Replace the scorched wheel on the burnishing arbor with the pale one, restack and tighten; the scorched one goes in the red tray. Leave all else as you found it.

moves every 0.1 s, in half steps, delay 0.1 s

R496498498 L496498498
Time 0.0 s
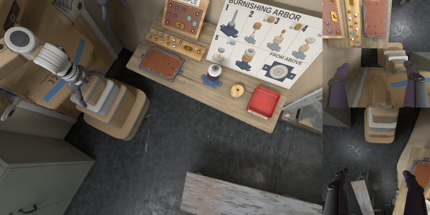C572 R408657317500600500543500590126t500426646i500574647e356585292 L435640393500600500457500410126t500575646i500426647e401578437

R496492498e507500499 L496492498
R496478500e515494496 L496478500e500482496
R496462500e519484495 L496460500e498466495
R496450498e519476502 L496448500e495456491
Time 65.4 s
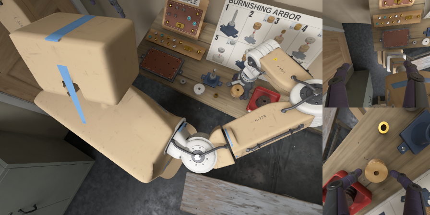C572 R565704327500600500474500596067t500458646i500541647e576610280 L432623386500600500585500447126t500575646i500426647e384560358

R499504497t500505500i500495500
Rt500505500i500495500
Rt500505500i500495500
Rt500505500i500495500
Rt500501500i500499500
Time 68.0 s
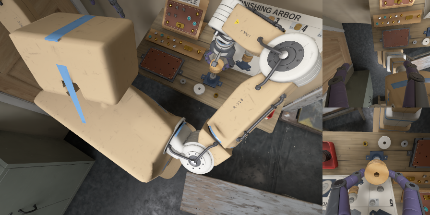C572 R537672345500600500413500550049t500468646i500533646e554585294 L432623386500600500584500447126t500575646i500426647e384560358

hold
R499498497
hold
R500502496
R502508496
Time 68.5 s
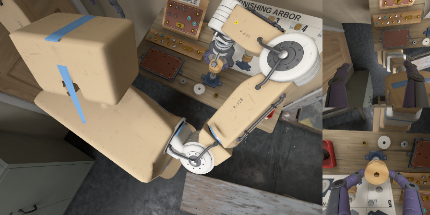C572 R537673345500600500413500549049t500468646i500533646e554585295 L432623386500600500585500447126t500575646i500426647e384560358

R502514496
R502518496
R499522497
R499526497
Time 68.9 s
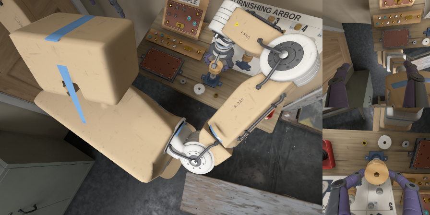C572 R537676345500600500413500549049t500468646i500533646e555587295 L432623386500600500585500447126t500575646i500426647e384560358

R499532497
R499540497
R499542497
R499542497
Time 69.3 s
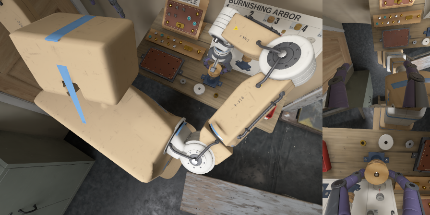C572 R537683345500600500413500549049t500468646i500533646e556592297 L432623386500600500585500447126t500575646i500426647e384560358

R499536497
R499524497
R499512497
hold
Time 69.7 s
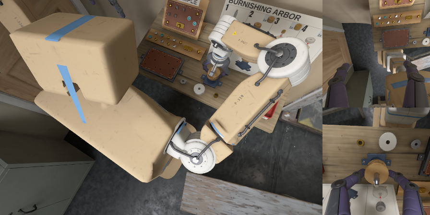C572 R537691345500600500413500549049t500468646i500533646e557597300 L432623386500600500585500447126t500575646i500426647e384560358

hold
Rt500513497i500480495
Rt500504499i500493499
Rt500499500i500501500
Rt500497500i500503500
Rt500495500i500505500
Rt500491500i500508500
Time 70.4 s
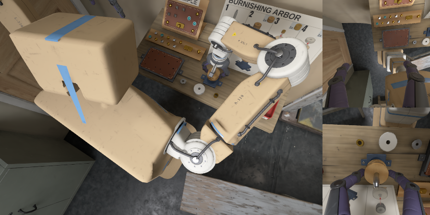C572 R537692345500600500413500549053t500466646i500535646e558597300 L432623386500600500585500447126t500575646i500426647e384560358

Ri500506500
Rt500496500
R501496498i500501500
R501486498
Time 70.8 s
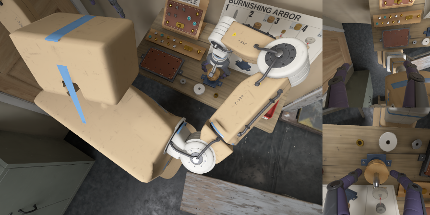C572 R537692345500600500413500549067t500458646i500541646e558597300 L432623386500600500585500447126t500575646i500426647e384560358

R499472497
R499452497
R498436495t500506500i500494500
R502440470t500512500i500488500
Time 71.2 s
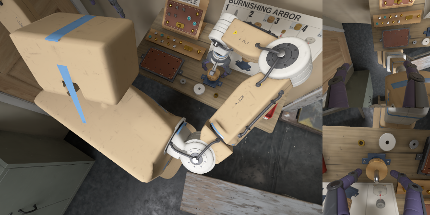C572 R537687345500600500413500549067t500458646i500542646e557594298 L432623386500600500585500447126t500575646i500426647e384560358

R507460444t500512500i500488500
R512496422t500512500i500488500
R514532414t500502500i500497500
R512564429t500507498i500489497e538532473
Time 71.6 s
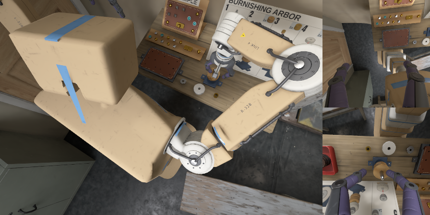C572 R539679335500600501413500549043t500470646i500530647e562589289 L432623386500600500585500447126t500575646i500426647e384560358

R507584449t500502500i500497500e528544495
R504582471t500508498i500489497
R501566487t500501501i500500501
R498548495t500504499i500493499
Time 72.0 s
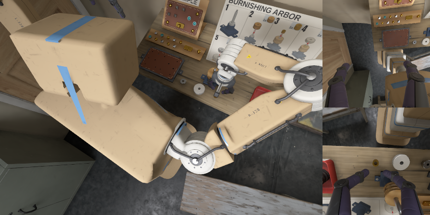C572 R541695324500600500413500549031t500476645i500523645e568598286 L432623386500600500585500447126t500575646i500426647e384560358

R498530495t500498501i500504502
R497512497500498500500
hold
hold
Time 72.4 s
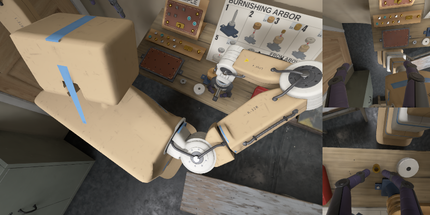C572 R541703323500600500412500548029t500477645i500522646e570603288 L432623386500600500585500447126t500575646i500426647e384560358

hold
R500508500
R498518499
R498520499
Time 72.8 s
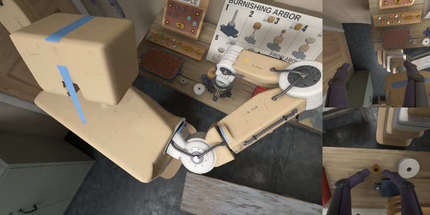C572 R541704323500600500412500548031t500476646i500524647e570604288 L432623386500600500585500447126t500575646i500426647e384560358

R501518498t500504500i500495500
R499512497
R499506497t500504500i500495500
Rt500504500i500495500
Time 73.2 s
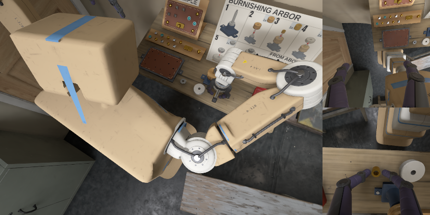C572 R541708323500600500412500548025t500479646i500520647e570607290 L432623386500600500585500447126t500575646i500426647e384560358

Rt500504500i500495500
Rt500504500i500495500
Rt500501500i500497499
Rt500505498i500491496
Rt500509496i500485494
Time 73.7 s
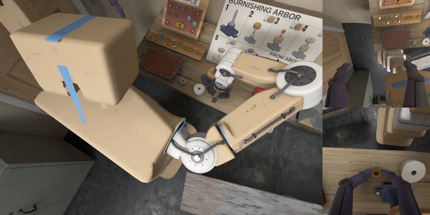C572 R541708323500600500412500548019t500482646i500517647e570607290 L432623386500600500585500447126t500575646i500426647e384560358

R498496499t500511496i500484494
R498486499t500511496
R499472497
R499452497
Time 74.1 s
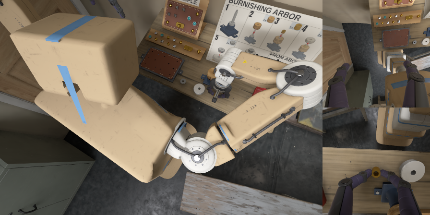C572 R540707323500600500412500548016t500483646i500516646e570607290 L432623386500600500585500447126t500575646i500426647e384560358

R498432499e493452482
R499414502e488442477
R498402504e483440473
R496396514e478444480
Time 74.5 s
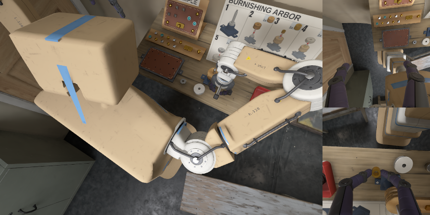C572 R541694324500600500412500548016t500483646i500516646e569597285 L432623386500600500585500447126t500575646i500426647e384560358

R494404528e470448493
R490426552
R485452574
R484480576
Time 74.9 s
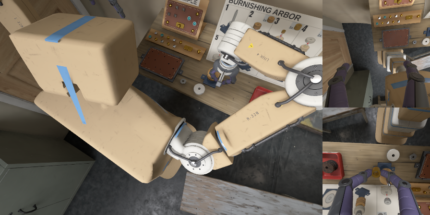C572 R540675330500600500412500548016t500483646i500516646e563586284 L432623386500600500585500447126t500575646i500426647e384560358

R487500564
R493512541
R496512520
R498508505
